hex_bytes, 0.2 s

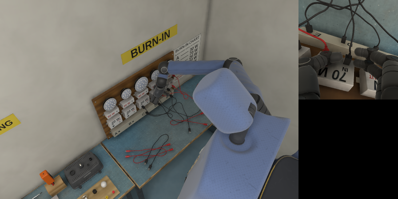R -38 1264 1171, -16 96 24, -60 10 -80, 26, tips 0 -25 159, 15 23 160, -15 23 160. Base. Camera 1424, -6 73 68, 100 8 0

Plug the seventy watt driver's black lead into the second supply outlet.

8087FF7F9800800800D56800800800800800800800800800800800800
